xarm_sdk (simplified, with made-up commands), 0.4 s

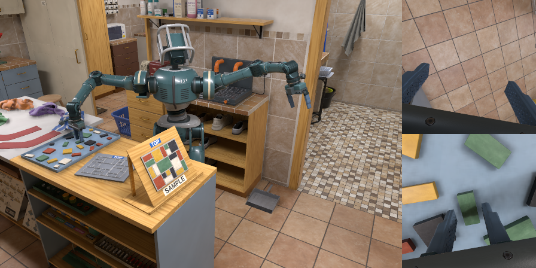R 248 -593 891, 0 0 -100, -59 -81 0, 37. L 417 693 1183, 13 34 -93, 85 45 28, 110. Base. Camera 1945 214 1756, -90 -2 -44, -3 100 0
right.set_servo_cartesian([248.3, -592.9, 890.9, -179.8, 0.3, -36.0])
right.set_gripper_position(288)
left.set_servo_cartesian([417.2, 693.2, 1183.3, 163.1, -13.4, 122.1])
left.set_gripper_position(850)
base.move(0.0, 0.0, 0.0)

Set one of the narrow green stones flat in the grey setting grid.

right.set_servo_cartesian([248.2, -593.1, 883.5, -179.8, 0.2, -36.1])
left.set_servo_cartesian([417.1, 693.4, 1183.3, 163.1, -13.4, 122.1])
base.move(-0.1, 0.0, 0.0)
